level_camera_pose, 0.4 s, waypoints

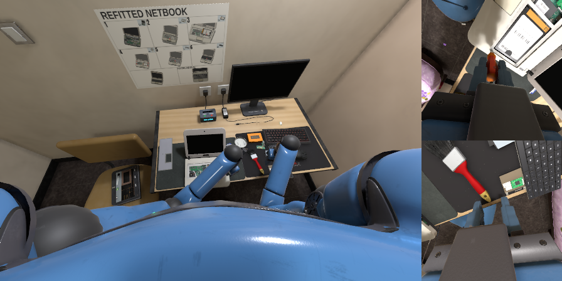R 336 759 289, -1 100 -1, 99 1 -10, 32. L 91 752 240, 0 100 0, -48 0 87, 20. Base. Head -5 60. Camera 1614, 0 87 50, 100 0 0
R584690322499600499599501490032 L523688310500600500452500587020 B500500500 E500500

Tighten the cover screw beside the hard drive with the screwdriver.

R584690322499600500599501488032 L523689310500600500452500588000
